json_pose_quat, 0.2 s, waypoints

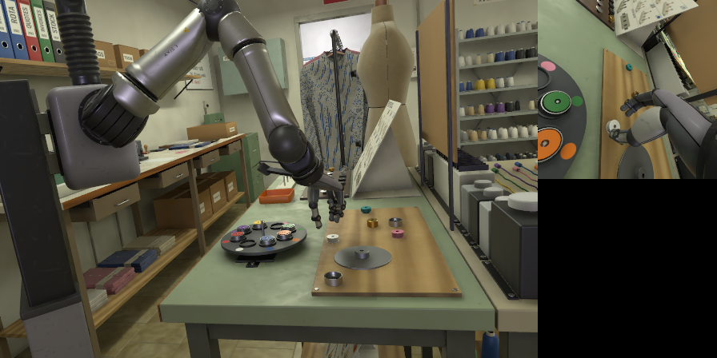R 411 -360 46, 0 1 -100, 99 12 0, 34, tips 12 16 105, 20 62 106, 6 62 105, -8 34 56. Base. Camera -76 -975 304, 49 85 -20, 85 -52 -11
{"arm": {"position": [0.411, -0.360, 0.046], "rotation": [0.002, -0.664, -0.748, -0.002], "gripper": 0.034, "thumb": [0.012, 0.016, 0.105], "index": [0.020, 0.062, 0.106], "middle": [0.006, 0.062, 0.105], "ring": [-0.008, 0.034, 0.056]}, "base": [0.000, 0.000, 0.000]}

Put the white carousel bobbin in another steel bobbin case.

{"arm": {"position": [0.416, -0.370, 0.041], "rotation": [0.000, -0.664, -0.748, -0.001], "thumb": [0.012, 0.016, 0.104], "index": [0.020, 0.063, 0.106], "middle": [0.006, 0.063, 0.105], "ring": [-0.008, 0.034, 0.055]}, "base": [0.000, 0.000, -0.001]}
